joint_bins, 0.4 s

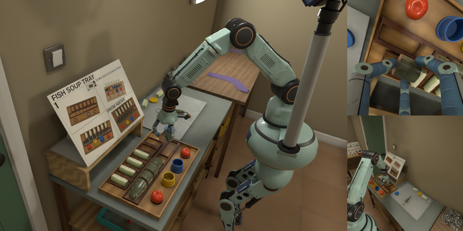R joints -33 41 95 -7 39 -48, 437 298 113, 1 0 -100, 6 100 0, 39, tips 0 -24 146, 26 14 146, -26 14 146. Torso joints 291. Base. Camera 94 1201 885, 27 -78 -56, -91 -40 11

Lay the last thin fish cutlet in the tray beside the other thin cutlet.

112 154 111 125 120 141 45 128 128 128 128 128 128 128 128 128 128 128 128 128
